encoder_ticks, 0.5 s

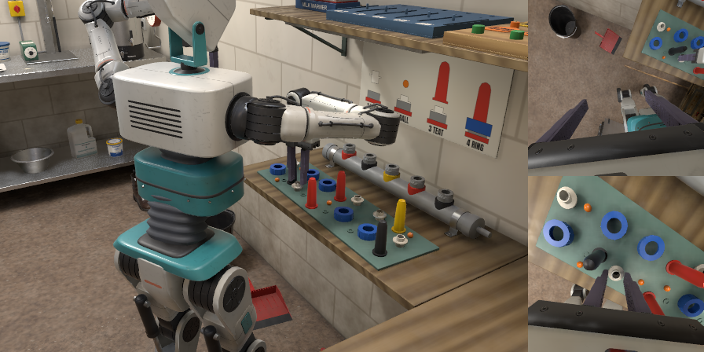R joints 78 41 -84 118 81 -92 83, 384 -144 50, 0 0 -100, -13 -99 0, 35. L joints 145 47 -108 114 -48 97 -116, 328 196 325, 0 0 -100, 0 -100 0, 128. Torso joints 387. Base. Camera -879 -827 718, 76 49 -42, 54 -84 -1
2931,2517,1088,3388,2964,1003,2996,35,3695,2585,820,3348,1505,3156,729,128,387,0,0,2048

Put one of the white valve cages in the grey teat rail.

2917,2516,1079,3383,2946,1015,2993,16,3695,2585,820,3348,1505,3156,729,128,387,0,0,2048
